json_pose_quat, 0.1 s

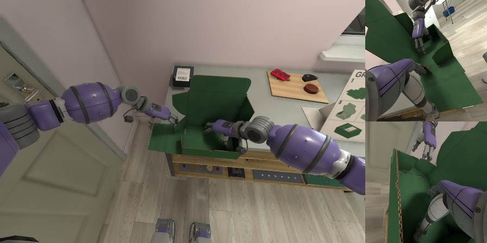R 428 -117 814, 3 3 -100, 62 79 4, 96, tips 15 -16 120, 24 105 124, 6 106 125, -10 41 66. L 454 131 841, -1 2 -100, -21 98 2, 96, tips 15 12 123, 23 -105 124, 6 -107 125, -10 -40 66. Base. Head 5 55. Camera 116 8 1383, 57 5 -82, 9 -100 0
{"right": {"position": [0.428, -0.117, 0.814], "rotation": [0.011, 0.326, 0.945, 0.019], "gripper": 0.096, "thumb": [0.015, -0.016, 0.120], "index": [0.024, 0.105, 0.124], "middle": [0.006, 0.106, 0.125], "ring": [-0.010, 0.041, 0.066]}, "left": {"position": [0.454, 0.131, 0.841], "rotation": [0.006, 0.105, -0.994, -0.009], "gripper": 0.096, "thumb": [0.015, 0.012, 0.123], "index": [0.023, -0.105, 0.124], "middle": [0.006, -0.107, 0.125], "ring": [-0.010, -0.040, 0.066]}, "base": [0.000, 0.000, 0.000], "head": [0.094, 0.966]}

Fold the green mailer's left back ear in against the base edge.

{"right": {"position": [0.423, -0.121, 0.805], "rotation": [0.000, 0.327, 0.945, 0.000], "gripper": 0.093, "index": [0.023, 0.106, 0.124], "middle": [0.006, 0.094, 0.127]}, "left": {"position": [0.432, 0.104, 0.840], "rotation": [-0.001, 0.160, -0.987, -0.002], "index": [0.023, -0.103, 0.124], "middle": [0.007, -0.107, 0.125]}, "head": [0.091, 0.965]}
